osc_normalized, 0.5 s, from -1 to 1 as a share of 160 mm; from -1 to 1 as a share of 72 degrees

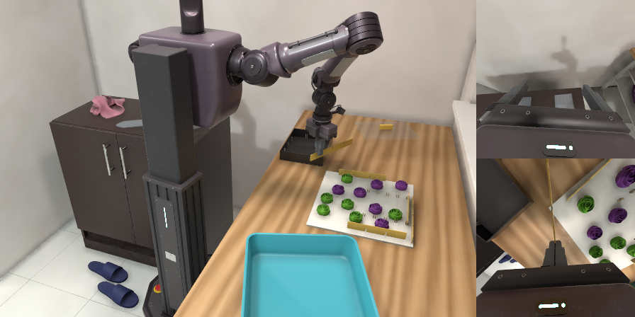R 304 -353 120, 0 0 -100, -39 -92 0, 1. L 570 344 251, 73 18 -66, 8 -98 -18, 110. Base. Camera -956 -776 809, 75 46 -48, 51 -86 -2

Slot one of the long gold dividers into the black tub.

[0.647, 0.389, -0.031, -0.001, 0.000, 0.336, 1.00, 0.001, 0.003, -0.002, 0.000, 0.000, 0.000, -1.00, 0.000, 0.000, 0.000]
